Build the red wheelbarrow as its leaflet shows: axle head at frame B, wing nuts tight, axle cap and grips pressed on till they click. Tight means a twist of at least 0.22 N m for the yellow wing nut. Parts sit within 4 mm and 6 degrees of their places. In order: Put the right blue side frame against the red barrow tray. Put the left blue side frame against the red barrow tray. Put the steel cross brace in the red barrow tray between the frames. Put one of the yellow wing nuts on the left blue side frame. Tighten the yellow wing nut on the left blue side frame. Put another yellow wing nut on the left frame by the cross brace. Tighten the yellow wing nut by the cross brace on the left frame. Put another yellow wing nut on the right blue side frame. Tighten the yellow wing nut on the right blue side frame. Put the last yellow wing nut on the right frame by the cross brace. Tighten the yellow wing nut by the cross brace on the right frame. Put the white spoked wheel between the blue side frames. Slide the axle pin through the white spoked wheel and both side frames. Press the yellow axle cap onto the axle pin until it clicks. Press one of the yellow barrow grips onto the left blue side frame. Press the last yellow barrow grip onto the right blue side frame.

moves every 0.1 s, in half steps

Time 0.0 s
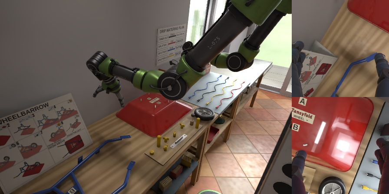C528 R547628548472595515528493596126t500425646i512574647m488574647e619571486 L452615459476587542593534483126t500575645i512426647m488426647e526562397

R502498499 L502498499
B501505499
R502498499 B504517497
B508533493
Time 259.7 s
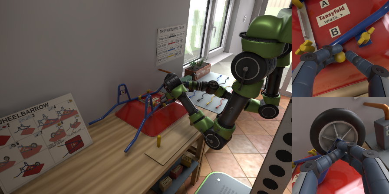C528 R553636555428521566569534564000t500499642i512502645m488504646e682645492 L528650511460581543589524539011t500517645i512495646m488484647e586645427

Rt500495501 Lt500499500m500503499
Lt500499500m500501500
Lt500501500i500499500m500499500
Rt500495502i500505502m500503501 Lt500503500i500497500m500497500
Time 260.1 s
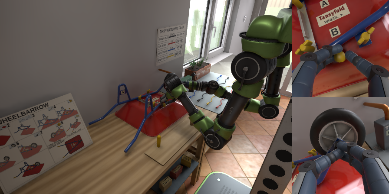C528 R553636555428521566569534564000t500498641i512502645m488506646e682645492 L528650511460581543589524539012t500517645i512495646m488483648e586645427

Lt500505500i500495500m500496500
Rm500501500 Lt500508500i500490500m500494499
Rt500496501 Lt500510500i500485500m500496499
Rm500499500 Lt500510501i500487501
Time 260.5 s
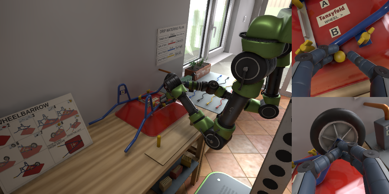C528 R553635555428520566569534564000t500494642i512504646m488507647e682645492 L528650511460581543589524539023t500522645i512486646m488478647e586645427

Rt500501499i500501501m500497499 Lt500509501
Rt500514492i500491495m500487494
Rt500525484i500482489m500479488 L502502499501502502500t500507501
Rt500525484i500480488m500479488 L504504498509502509500
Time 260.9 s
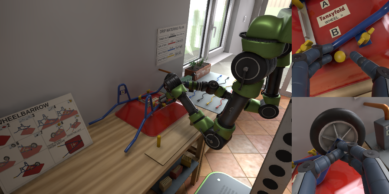C528 R553636555428521566569534564000t500498640i512503645m488503645e682645492 L528650511460581543589524539032t500526645i512478646m488477647e586645427

Rt500515492i500487493m500487493 L505504497521502516500
Rt500507497i500493497m500492497 L506508495535500527500t500505502
Rt500501500i500498500m500497499 L508508494549500538500
Rt500496502i500502502m500502501 L509510491560500547500
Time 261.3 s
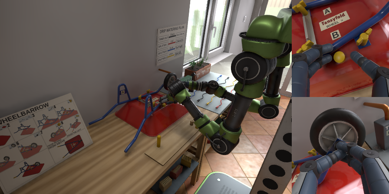C528 R553636555428521566569534564000t500501639i512502644m488502645e682645492 L528650511452568555587527542033t500527645i512478647m488477647e594646418

Rt500492504i500505503m500505502 L509512491567500552500m500501500
Rt500493503 L506512490568500554500
L506512488565500553500
Rt500494502 L504512489558498548500
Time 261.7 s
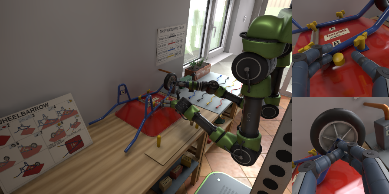C528 R553635555428520566569534564000t500498641i512504646m488505646e682645492 L530650511440530574579532552035t500530646i512478647m488478646e610645402

L502510490548498539500t500501500
L500508491537496531500t500499500
Rt500507497i500496498m500493497 L499506494526496521500
Rt500520489i500486492m500484491 L500506496515498513500t500498500
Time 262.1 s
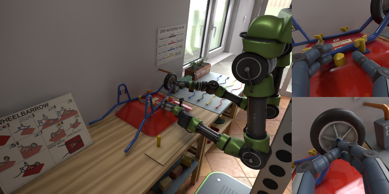C528 R553635555428520566569534564000t500493642i512504646m488506646e682645492 L530651510436503577574533559036t500530646i512478647m488478646e615643398

Rt500527482i500479487m500477487 Lt500497500
Rt500519487i500484490m500483490
Rt500510494i500490495m500490495 L499502498t500497499
Rt500503498i500496498m500495498
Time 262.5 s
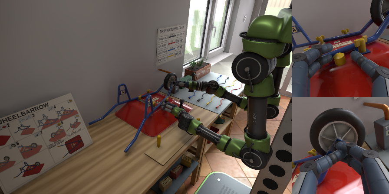C528 R553636556428521566569534564000t500502638i512501644m488501644e682645492 L530651510436497577572532561033t500527646i512478647m488478646e616643397

Rt500498501i500501501m500500501 Lt500498499
Rt500493504i500505503m500505503 Lt500494500i500505500m500505500
Rt500492503i500506503m500505502 Lt500495500
Lt500495500i500505500m500505500
Lt500495500i500505500m500505500
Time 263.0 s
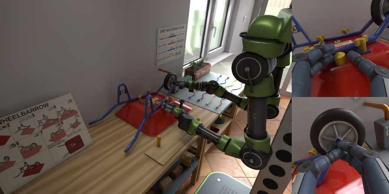C528 R553635555428520566569534564000t500496641i512504646m488505646e682645492 L530651510436497577572533561023t500522645i512482647m488482647e616643397

Lt500495500i500505500m500505500
Rt500508497i500495498m500494497 Lt500495500i500505500m500505500
Rt500520489i500485492m500484491 Lt500500499i500505500m500501500
Rt500528483i500478487m500478487 Lt500501500i500505500
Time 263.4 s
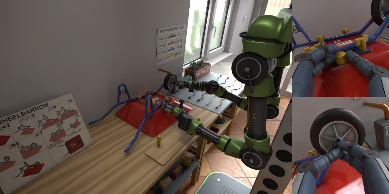C528 R553636555428521566569534564000t500498640i512503645m488503645e682645492 L530651510436497577572533561016t500518646i512488647m488484647e616643397

Rt500520488i500483490m500483491 Li500505500m500500499
Rt500511494i500490494m500490495 Li500505500
Rt500504498i500495498m500495498 Li500505500
Rt500498501i500499500m500500501 Lt500495499i500503499m500504499
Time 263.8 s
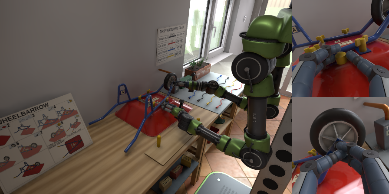C528 R553636556428521566569534564000t500502639i512502644m488502644e682645492 L530651510436497577572533561014t500520646i512493647m488484647e616643397

Rt500493504i500504503m500504503 Lt500490496i500505497m500508497
Rt500492503i500505502m500505502 Lt500490496m500509497
Ri500504502 Lt500491497i500504498m500510497
Lt500493498
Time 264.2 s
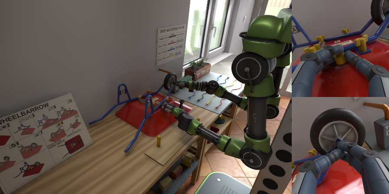C528 R553635555428521566569534564000t500497640i512503646m488506646e682645492 L530651510436497577572533561008t500516644i512498644m488484647e616643397

Rt500496502
Rm500499500 Lm500512496
Rt500507497i500496498m500492497 Li500501500m500513496
Rt500519489i500487493m500483491 Lt500493497
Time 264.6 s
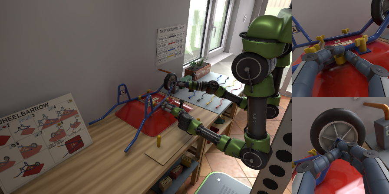C528 R553635555428520566569534564000t500495642i512504646m488505646e682645492 L530651510436497577572533561007t500515644i512499644m488484647e616643397

Rt500524483i500481488m500478487 Li500501499m500513495
Rt500516489i500487492m500486492 L500492500t500492497i500501499
Rt500507496i500493497m500492497 L500476500
Rt500501500i500499500m500498499 L499458503
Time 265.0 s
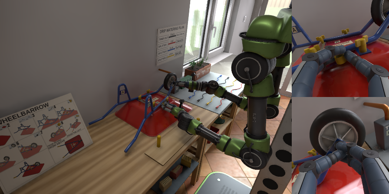C528 R553636556428521566569534564000t500501638i512501644m488501644e682645492 L529650510436497577572533561006t500515644i512500643m488484647e616643397

Rt500495503i500503503m500503502 L496442506502500499500i500501500m500514495
Rt500492503i500506503m500505502 L492432521502504495500
Rt500493503 L483428548503510488500t500491497m500515494
L472428580502516477500i500501499
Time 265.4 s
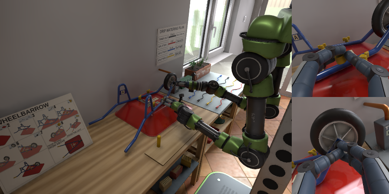C528 R553635555428520566569534564000t500496640i512504646m488505646e682645492 L528641513437498578574531560006t500515644i512501643m488484647e613644400

L462432611498522468500
Rt500508496i500494497m500494497 L456440630492528460500i500501500
Rt500520489i500485492m500484492 L450450641481532456500
Rt500528483i500478487m500478487 L445462644470532452500t500489496i500502500m500517493
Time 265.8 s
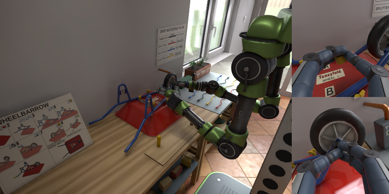C528 R553636555428521566569534564000t500498640i512503645m488503645e682645492 L522632531449511585585517549005t500515644i512502643m488484647e595647417

Rt500520488i500483490m500483490 L439474642458530449500t500487495i500503498m500519492
Rt500511494i500489495m500490495 L438484634445524446500t500485494i500504497m500520491
Rt500504498i500495498m500495498 L443492622438520445500t500484493i500505497m500522490
Rt500498501i500500501m500500501 L455498610432514446500
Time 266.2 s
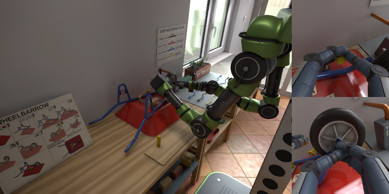C528 R553636556428521566569534564000t500502639i512501644m488502644e682645492 L513630553469544584594502534003t500514644i512504641m488484647e569638443

Rt500493503i500504502m500504502 L471502598430510447500
Rt500492503i500505502m500505502 L490502587429504450500m500523490
Ri500505502 L514502580428500450500
L539502572427496453500
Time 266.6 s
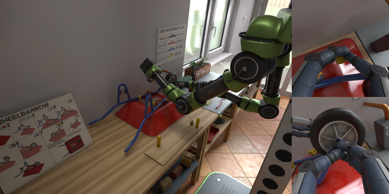C528 R553636555428521566569534564000t500498640i512503645m488505646e682645492 L510632568490578562594487532002t500514644i512505641m488484647e553619466

L567502566427494455500
Ri500504502 L586504554432492459500
Rm500499500 L593504537443492469500
Rt500507497i500497499m500492497 L586502521458494478500
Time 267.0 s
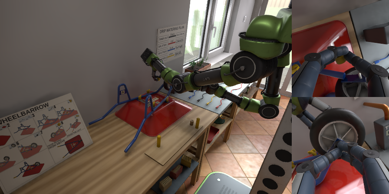C528 R553636555428521566569534564000t500494642i512504646m488507646e682645492 L522634577508595529589480541002t500514644i512505641m488484647e550599483

Rt500518489i500487493m500483491 L565502502474496488500
Rt500525482i500481488m500477487 L544500490
Rt500519487i500484491m500483490
Rt500510494i500491496m500490495 L511498490
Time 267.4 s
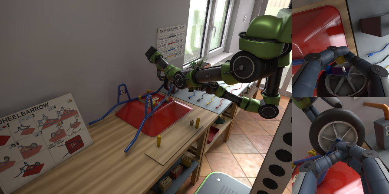C528 R553636556428521566569534564000t500502637i512500643m488500643e682645492 L530634576513598518587480545002t500514644i512505641m488484647e553597486

Rt500503498i500497499m500496498 Lt500485494m500523489
Rt500484506i500509505m500506504
Rt500486506i500508505m500506504
Rt500486504
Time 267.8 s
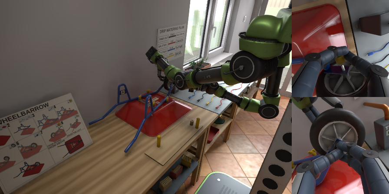C528 R553635555428521566569534564000t500493641i512503646m488503646e682645492 L531634576513598518587480545002t500514644i512505641m488484647e553598486

Rt500490502i500506503
Rt500495501i500504502 L501498497499500498500
Rt500496501i500503501m500499500 L501498497499502498500
Rt500495500i500499499m500496498 L503498496498502496500
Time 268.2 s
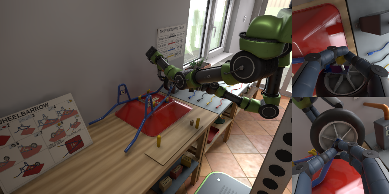C528 R554635555428520566569534564004t500484643i512504647m488506648e682645492 L531634576513597518587480545002t500514644i512505641m488484647e553598486

Rt500509495i500489494m500487493 L503498496498502496500
Rt500522488i500480489m500479488 L503498496497502495500
Rt500527486i500478487m500478487
Rt500518490i500485491m500485491 Lt500486495m500524489
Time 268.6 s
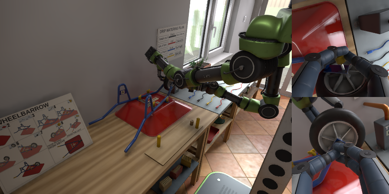C528 R553636556428521566569534564000t500492639i512495642m488495642e682645492 L531634576516597516587478544002t500514644i512505641m488484647e552596486

Rt500509496i500492495m500491495
Rt500502499i500497498m500497498
Rt500497502i500501501m500501501
Rt500491504i500506503m500506503
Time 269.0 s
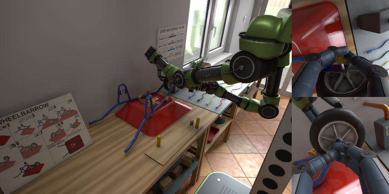C528 R553636556428521566569534564000t500491639i512496643m488496643e682645492 L531634576516597516587478544002t500514645i512506641m488484647e552596486

Rt500488505i500508504m500508504
Rm500507503
Rt500498500i500502500m500501500 Lt500485494i500503499m500525488
Rt500515493i500491495m500489494
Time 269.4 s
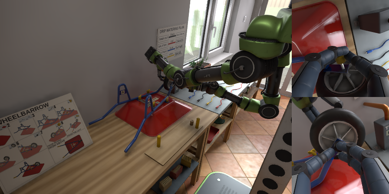C528 R553636556428521566569534564002t500482643i512501645m488502645e682645492 L531634576516597516587478544002t500514645i512506641m488484647e552596486

Rt500527486i500481489m500480488
Rt500525487i500481489m500481488
Rt500516492i500486492m500486492
Rt500508496i500492495m500492495
Rt500502500i500497498m500497498
Rt500496502i500502501m500501501
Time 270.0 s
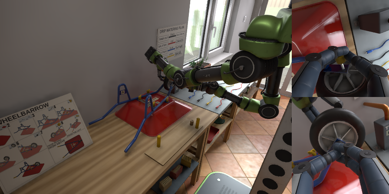C528 R553636556428521566569534564000t500493639i512496642m488496642e682645492 L531634576516597516587478544002t500514645i512506641m488485647e552596486

Rt500491504i500506503m500506503
Rt500488505i500508504m500508504
Rt500490504m500507503
Rt500498501i500501501m500501500
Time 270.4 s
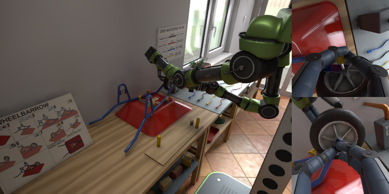C528 R553636556428521566569534564003t500482644i512502645m488503646e682645492 L531634576516597516587478544002t500514645i512506641m488485647e552596486

Rt500515494i500490495m500488494
Rt500526486i500481489m500479488
Rt500525486i500481488m500480488
Rt500517490i500486491m500486491
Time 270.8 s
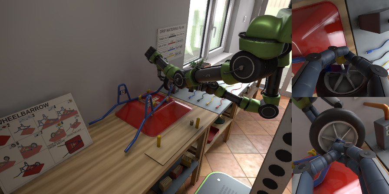C528 R553636556428521566569534564000t500494638i512495642m488495642e682645492 L531634576516597516587478544002t500514645i512506641m488485647e552596486

Rt500509496i500492495m500492495
Rt500502499i500497498m500497498 L503498496502498504500
Rt500497502i500502501m500502501 L504496494503496507500
Rt500491504i500506503m500506503 L505496493504496509500
Rt500489505i500508504m500508504
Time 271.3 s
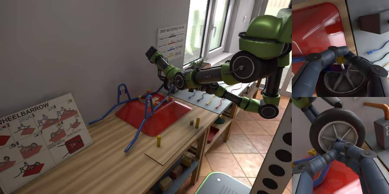C528 R553636556428521566569534564000t500491640i512497643m488497643e682645492 L531634576514597517587479545002t500514645i512506641m488485647e553599485

Rt500490504m500507503 L505498493
Rt500497501i500502501m500502501 L505498493
Rt500514494i500491495m500490494 L507500492
Rt500526486i500482489m500480488 L507498492t500486495m500526487
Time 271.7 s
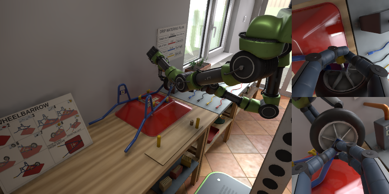C528 R553636556428521566569534564000t500485643i512500645m488501645e682645492 L532634575512598518587481545002t500514645i512506641m488485647e554601484

Rt500526485i500480488m500479487 L509498491
Rt500515492i500487493m500487493 L508498489
Rt500506497i500493496m500493496 L508498489
Rt500500501i500499500m500499500 L509498491
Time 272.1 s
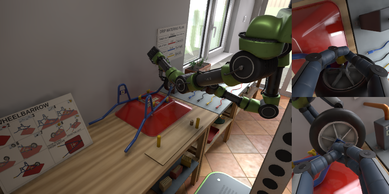C528 R553636556428521566569534564000t500494639i512495642m488495642e682645492 L533634574512598518587481545002t500515645i512507641m488485646e555603483

Rt500494503i500503502m500503502
Rt500489505i500508504m500508504 L505498496
Rt500489504i500508504
Ri500508503
